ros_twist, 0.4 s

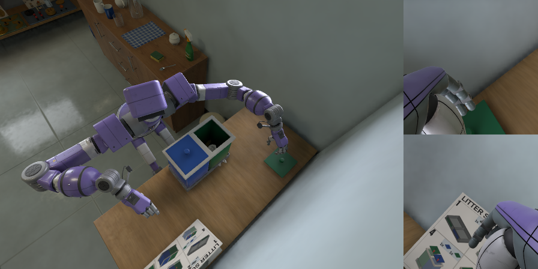R 446 -244 260, 38 11 -92, 89 24 39, 26, tips 15 19 124, 15 75 125, 7 43 74, -10 40 66. L 589 426 173, 0 -1 -100, -100 9 0, 48, tips 15 -15 124, 21 -78 126, 4 -79 125, -13 -79 122. Base. Camera 663 -183 1145, -35 33 -88, 66 75 2

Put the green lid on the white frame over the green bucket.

right_twist: {linear: {x: 0.000, y: 0.000, z: 0.000}, angular: {x: 0.00, y: 0.00, z: 0.00}}
right_gripper: {position: 0.026}
right_thumb: {thumb_x: 0.000, thumb_y: 0.000, thumb_z: 0.000}
right_index: {index_x: 0.000, index_y: 0.000, index_z: 0.000}
right_middle: {middle_x: 0.000, middle_y: 0.000, middle_z: 0.000}
right_ring: {ring_x: 0.000, ring_y: 0.000, ring_z: 0.000}
left_twist: {linear: {x: 0.132, y: 0.114, z: -0.022}, angular: {x: -0.01, y: 0.01, z: 0.69}}
left_gripper: {position: 0.048}
left_thumb: {thumb_x: 0.000, thumb_y: 0.000, thumb_z: 0.000}
left_index: {index_x: 0.000, index_y: 0.000, index_z: 0.000}
left_middle: {middle_x: 0.000, middle_y: 0.000, middle_z: 0.000}
left_ring: {ring_x: 0.000, ring_y: 0.000, ring_z: 0.000}
cmd_vel: {linear: {x: 0.000, y: 0.000}, angular: {z: 0.000}}
